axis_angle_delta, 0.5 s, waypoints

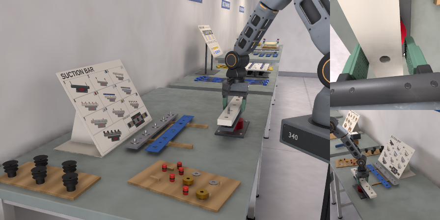R 160 -373 92, 0 0 -100, 70 -72 0, 60. Base. Camera 927 611 416, -41 -87 -27, -91 42 0

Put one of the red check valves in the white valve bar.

position: 0.0 0.1 1.7
base: 0.0 0.0 0.0
